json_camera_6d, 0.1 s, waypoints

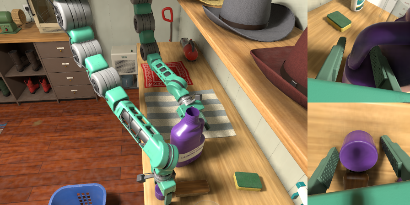R 33 355 777, 0 77 64, -42 -58 70, 81. L 213 124 837, 43 83 -37, -89 30 -35, 46. Base. Camera 1664, 0 -77 -64
{"right": {"position": [0.033, 0.355, 0.777], "rotation": [-0.910, 0.270, -0.316, -0.416, -0.582, 0.699], "gripper": 0.081}, "left": {"position": [0.213, 0.124, 0.837], "rotation": [0.182, -0.476, -0.860, -0.885, 0.301, -0.354], "gripper": 0.046}, "base": [0.000, 0.000, 0.000]}

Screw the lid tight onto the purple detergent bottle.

{"right": {"position": [0.033, 0.355, 0.777], "rotation": [-0.911, 0.267, -0.314, -0.412, -0.582, 0.701], "gripper": 0.043}, "left": {"position": [0.213, 0.123, 0.837], "rotation": [0.182, -0.476, -0.860, -0.886, 0.301, -0.354], "gripper": 0.017}, "base": [0.001, 0.000, 0.000]}
